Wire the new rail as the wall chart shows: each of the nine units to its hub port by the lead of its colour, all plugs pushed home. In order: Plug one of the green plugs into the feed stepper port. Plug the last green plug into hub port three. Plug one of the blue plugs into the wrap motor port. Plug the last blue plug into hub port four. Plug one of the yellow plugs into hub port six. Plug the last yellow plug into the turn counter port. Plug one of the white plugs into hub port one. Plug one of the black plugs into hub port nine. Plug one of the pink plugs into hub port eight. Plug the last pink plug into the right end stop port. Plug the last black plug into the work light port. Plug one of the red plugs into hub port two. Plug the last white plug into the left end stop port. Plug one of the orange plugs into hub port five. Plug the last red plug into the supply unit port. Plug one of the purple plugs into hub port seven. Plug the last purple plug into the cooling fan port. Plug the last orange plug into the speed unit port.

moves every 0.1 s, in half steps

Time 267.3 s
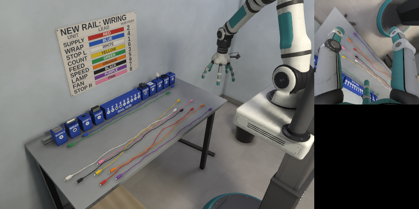C535 R591661558500600500426500433158t500410647i585472647m553573647r447573647l415472647e621528490

R502498500
Ri502499499l498499499
Ri510497495l490497495
Ri519494489l481494489
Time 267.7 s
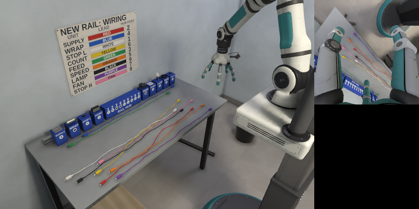C535 R591661558500600500426500433158t500410647i588471645m553573647r447573647l412471645e621528490

Ri518494489l482494489
Ri516495489l484495489
Ri512496491l488496491
hold
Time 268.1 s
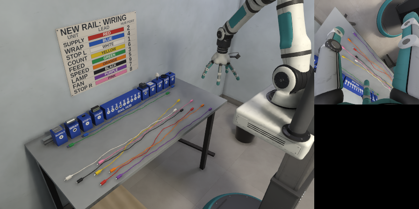C535 R591661558500600500426500433158t500410647i611464631m553573647r447573647l389464631e621528490

hold
R503496497500502500500
R507482496500510500500t500504500m498497500r502497500
R513470495500520500500t500507500m496494500r504494500
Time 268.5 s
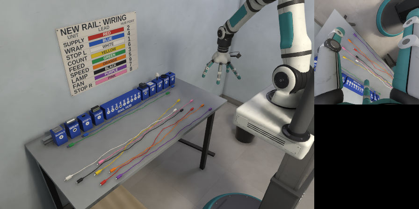C535 R592659557500600500422500437158t500413647i613463629m551571647r449571647l387463629e621528489

R514466499502530500500t500510500m494492500r506492500
R513468503502538500500t500510500m494492500r506492500
R512468507500548502500t500509500m494492500r506492500
R513468511500556502500t500507500m494491500r506491500
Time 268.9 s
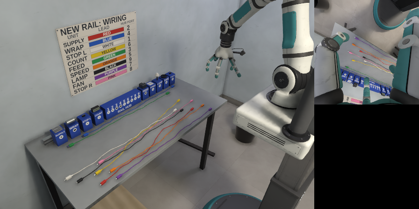C535 R595651559500600501406500466134t500425647i613463629m544561647r456561647l387463629e624526484

R513470511500560500500t500505500m494491500r506491500
R511472512500560500500t500505500m494491500r506491500
R511474512502560500500t500506500m493491500r507491500
R512476514502562500500t500507500m493491500r507491500
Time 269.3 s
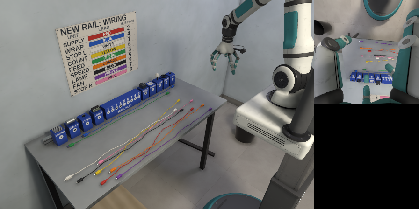C535 R597646561500600502400500506115t500431647i613463629m537551647r463551647l387463629e625525482

R512476514500562502500t500508500m493491500r507491500
R512478514500560502500t500508500m493491500r507491500
R512478514502560501500t500508500m493491500r507491500
R510478514502562501500t500508500m493491500r507491500
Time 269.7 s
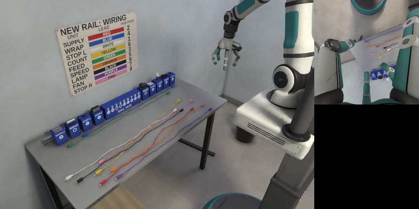C535 R599641565500600503417499556087t500442647i613463629m528539647r472539647l387463629e627524482

R510478514500562502500t500509500m493490500r507490500
R510480514500562502500t500510500m493490500r507490500
R510480514500562502500t500510500m493490500r507490500
R510480516502562501500t500511499m493490499r507490499
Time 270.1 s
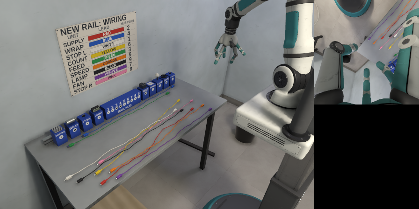C535 R600637568500600503453497588060t500454647i613463629m520528647r480528647l387463629e627524482

R512480516502560501500t500511499
R512482514500560502500t500511500m497495500r503495500
R510482514500562502500t500511500m497496500r503496500
R508482515500562502500t500511500
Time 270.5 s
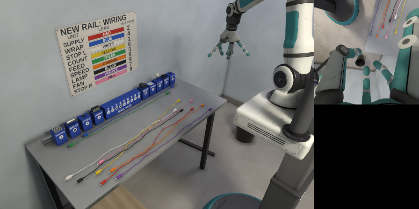C535 R602633572500600504492496600043t500466647i613463629m516522647r484522647l387463629e628524482

R510482514500562502500t500501499
R510482516502562501500t500503498i498501501m497495498r503495498l502501501
R510484514502562501500t500502500i500501500m500499500r500499500l500501500
R510484514503560503500t500503501i501500499m500501500r500501500l499500499
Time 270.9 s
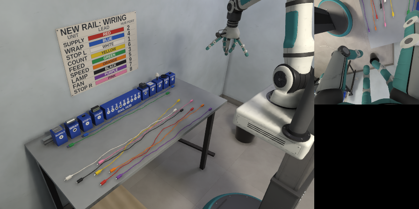C535 R604629576501600505544496589033t500472646i612464630m514518646r486518646l388464630e628525483

R510484514501560504500t500502501m501502501r499502501
R510484514501562504500t500499500m500501500r500501500
R510486516503562503500t500503499i498500502m498497499r502497499l502500502
R510486514502562501500t500501500i499500500m501500500r499500500l501500500
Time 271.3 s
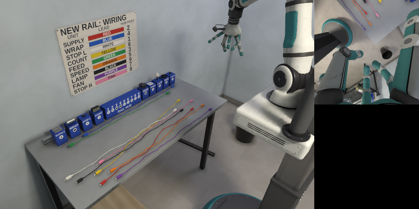C535 R605627579500600505577496564033t500473646i613463629m514519646r486519646l387463629e628525484

R510486514500562502500t500501500i499500500m500499500r500499500l501500500
R510488514501562504500t500504499i498501502m498498499r502498499l502501502
R508490517503560503500t500507497i496501503m496495497r504495497l504501503
R508490515503560503500t500501501i501500499m501502501r499502501l499500499
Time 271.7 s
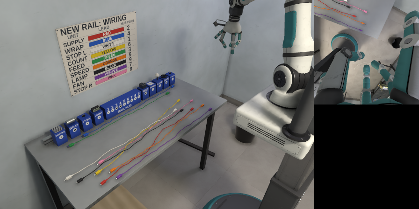C535 R607624583501600506598498521026t500478645i611464631m512517645r488517645l389464631e628526486

R509494512501558504500i502499498l498499498
R509496512501552504500i503499498m503504502r497504502l497499498
R507500511503544503500
R506504507502536501500
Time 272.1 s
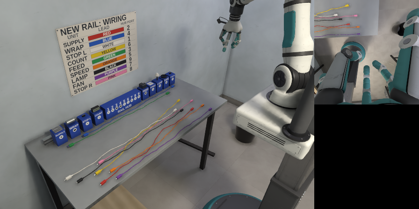C535 R608624586501600507598501478033t500476647i613463629m514520647r486520647l387463629e628527488

R505510505500526502500
R503512503500518502500
R502508501
R501502498502502500500i500500499l500500499
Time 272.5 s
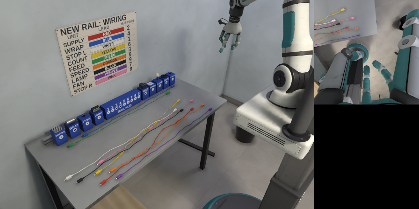C535 R609626587501600507594501467033t500476647i612463630m514520647r486520647l388463630e628527490

hold
R501498498500500500500i501500499l499500499
hold
hold
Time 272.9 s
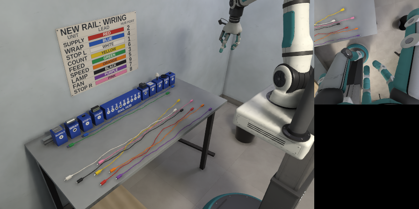C535 R609627587501600507594501467033t500476647i613463629m514520647r486520647l387463629e628527490

B504502501
B511506502
B518511502
B525516503
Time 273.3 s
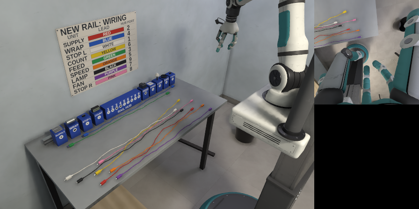C535 R603626589501600507595502467033t500476647i613463629m514520647r486520647l387463629e623527491

R496498499 B532520505
B537523506
B541525506
B545527506
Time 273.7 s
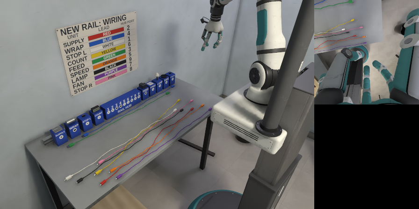C535 R583626593501600507595501469033t500476647i613463629m514520647r486520647l387463629e605527496

B548529507
B549530507
B549530507
B548530507
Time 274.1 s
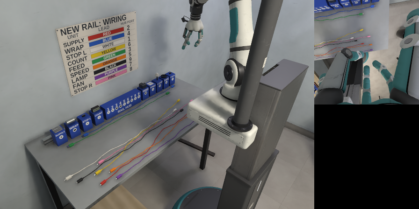C535 R552626599501600507596501471033t500476647i613463629m514520647r486520647l387463629e579527502

B546528507
B543526506
B538523505
B533520505
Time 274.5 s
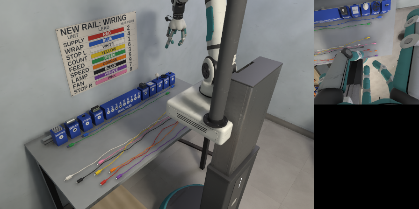C535 R531626603501600507596501473033t500476647i613463629m514520647r486520647l387463629e557527507

B527516504
B520512503
B512508502
B505504501
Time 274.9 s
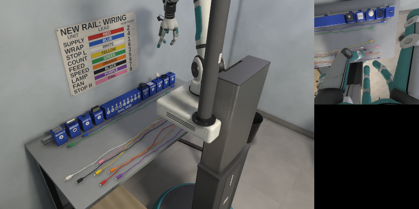C535 R519626605501600507596501474033t500476647i613463629m514520647r486520647l387463629e546527509

hold
hold
hold
hold
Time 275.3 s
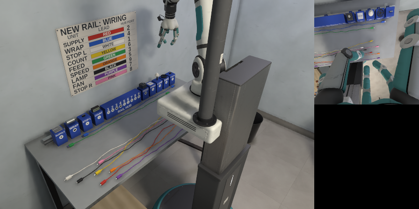C535 R520626605500600507596501474033t500476647i613463629m514520647r486520647l387463629e546527509

hold
R501498498
hold
hold
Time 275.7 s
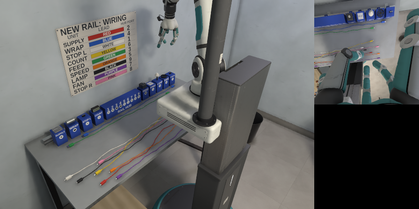C535 R519626605501600507596501474033t500476647i613463629m514520647r486520647l387463629e545527509

hold
hold
R501502498
R501508498e500510500
R501516498e500520500
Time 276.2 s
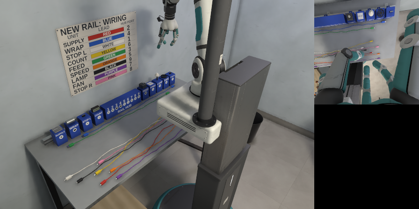C535 R519628605501600507596501474033t500476647i613463629m514520647r486520647l387463629e545528509

R501524498e500528500
R502530500e500534500
R503538497e500540500
R503544497e500542500
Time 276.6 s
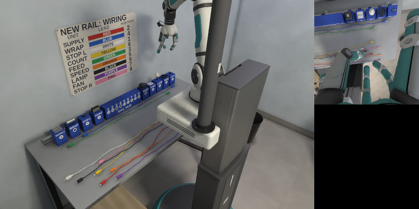C535 R519636605501600507596501474033t500476647i613463629m514520647r486520647l387463629e545535509

R501550498e499542502
R501544498e499542502
R501540498e500542500
R503538497e500542500
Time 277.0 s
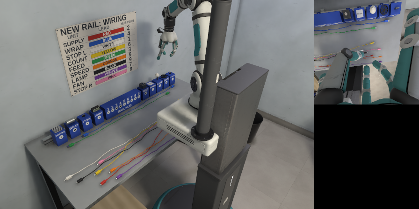C535 R519646605501600507596501474033t500476647i613463629m514520647r486520647l387463629e545545510

R503538497e500542500
R502540500e500542500
R502540500e499542502
R501542498e500540502
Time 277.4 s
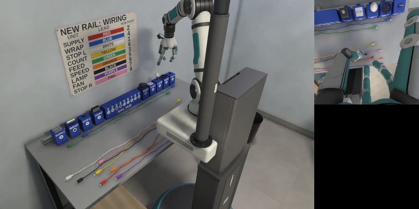C535 R519656605501600507596501474033t500476647i613463629m514520647r486520647l387463629e545554510

R501538498e500540500
R501536498e500540500
R501536498e500540500
R501540498e500540500
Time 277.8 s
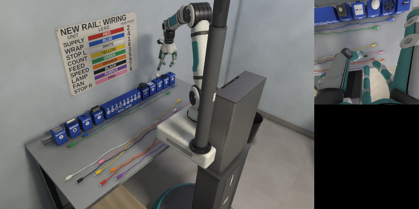C535 R519663605501600507596501474033t500476647i613463629m514520647r486520647l387463629e545563510

R502538500e500540500
R502536500e500540500
R501540498e500540500
R501540498e500540500
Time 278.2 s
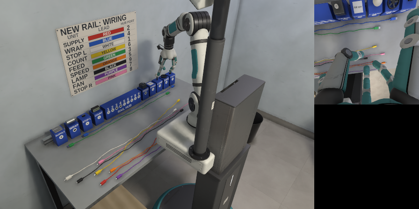C535 R519674605501600507596501474033t500476647i613463629m514520647r486520647l387463629e545572510

R502536500e500540500
R502536500e500540500
R501536498e500540500
R501538498e500540500
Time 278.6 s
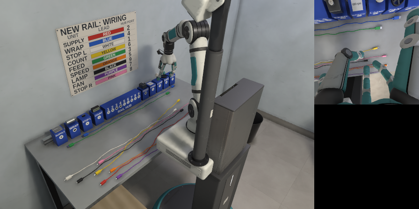C535 R519682605501600507596501474033t500476647i613463629m514520647r486520647l387463629e545581510

R501538498e500540500
R501538498e500540500
R501538498e500540500
R501538498e500540500
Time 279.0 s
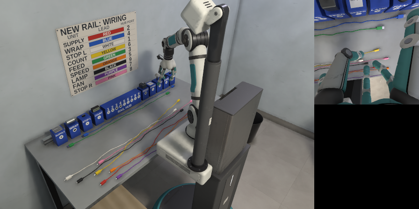C535 R519691605501600507596501474033t500476647i613463629m514520647r486520647l387463629e545590510

R502538500e500540500
R502536500e500540500
R501536498e500540500
R501536498e500540498
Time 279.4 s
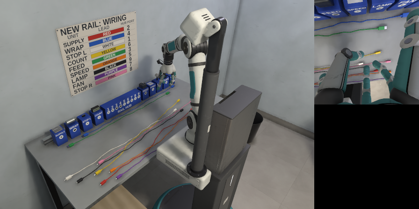C535 R519700605501600507596501474033t500476647i613463629m514520647r486520647l387463629e545598510

R501534498e501540498
R502526500e501538498
R502516500e501526498
R502508500e500512500
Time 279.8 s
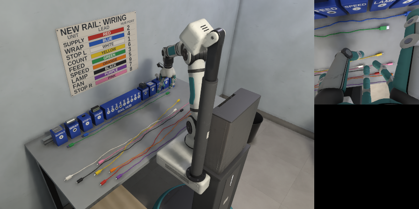C535 R519705605501600507596501474033t500476647i613463629m514520647r486520647l387463629e546606509

hold
hold
R505498495492500502500
R506500492484500502500
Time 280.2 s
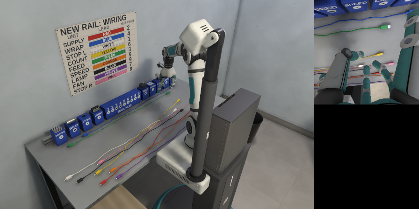C535 R520705604500600503596501474033t500476647i613463629m514520647r486520647l387463629e546607510

R501526498474500502500
R494556501466500504500
R493568506468500504500
R493564506474500502500
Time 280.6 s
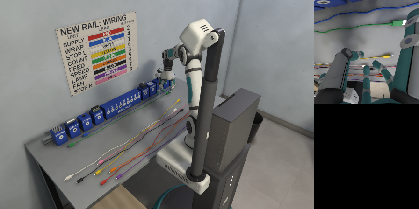C535 R518717604498598480596497474033t500476647i613463629m514520647r486520647l387463629e543615524

R497550503484500502500
R500536500492500500500
R500518498
hold
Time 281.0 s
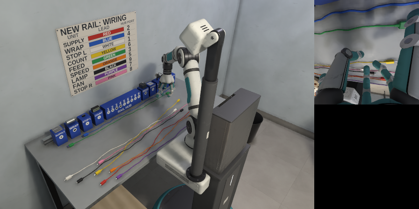C535 R518724605498596474596495474033t500476647i613463629m514520647r486520647l387463629e542620531

hold
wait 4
R501496498
hold
hold
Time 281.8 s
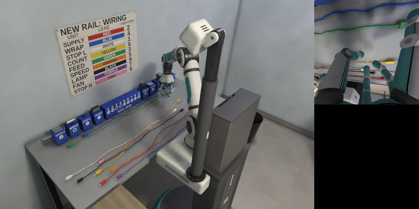C535 R518723604498597474596495474033t500476647i613463629m514520647r486520647l387463629e542620531

hold
R500518500
R500536500
R501540498
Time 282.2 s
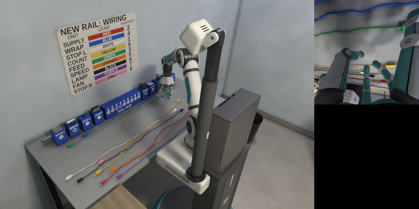C535 R518729605498597474596495474033t500476647i613463629m514520647r486520647l387463629e541622532

R501532498
R501522498
R500514498
R501506498
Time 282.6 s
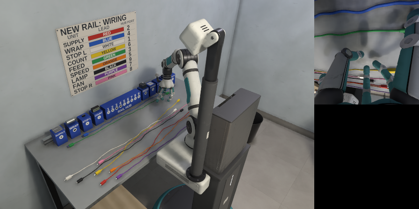C535 R518733605498597474596495474033t500476647i613463629m514520647r486520647l387463629e541623534

R505500495
R512498489
R514498482
R516498480
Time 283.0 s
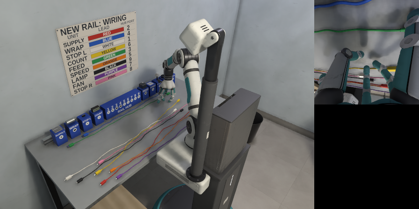C535 R520733602498597474596495474033t500476647i613463629m514520647r486520647l387463629e542622533

R516496482
R510488489
R501476498500502502500
R499460504502504500500
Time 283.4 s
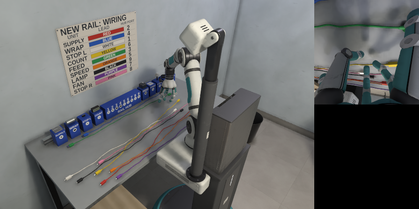C535 R521730601497597475596496473033t500476647i613463629m514520647r486520647l387463629e543620530

R501450512505508497500
R500448527510518491500
R502452541516528488500
R503464553521536487500
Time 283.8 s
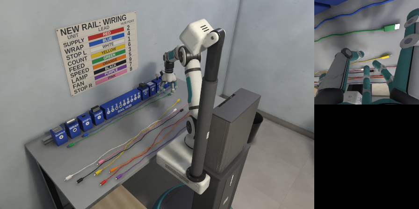C535 R522719608500599484590493457033t500476647i613463629m514520647r486520647l387463629e543617527

R504476559525540486500
R502486559525540486500
R501498553526538488500
R501510545523532492500
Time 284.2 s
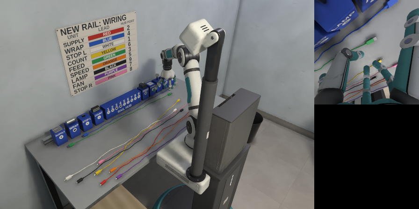C535 R522718622508600502572495431033t500476647i613463629m514520647r486520647l387463629e542618528

R503518536519526495500
R504526524514516497500
R501528512508508498500
R501516504
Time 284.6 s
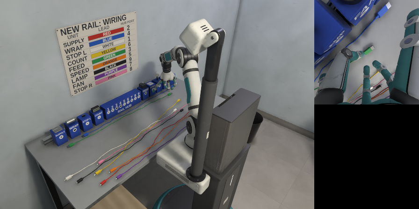C535 R522724627511599508564500423033t500476647i613463629m514520647r486520647l387463629e540621531

hold
hold
hold
R485472491
